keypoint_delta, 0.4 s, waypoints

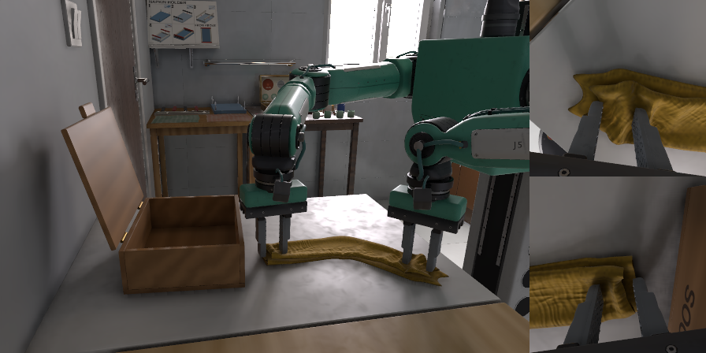R 16 340 639, 0 100 1, -96 0 -29, 30. L 269 339 598, 1 100 0, -78 1 62, 30. Base. Camera 361, 0 30 95, 100 -1 0

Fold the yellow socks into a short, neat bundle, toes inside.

R503443514499500499499499499 L507460498492500506499502501 B500500500
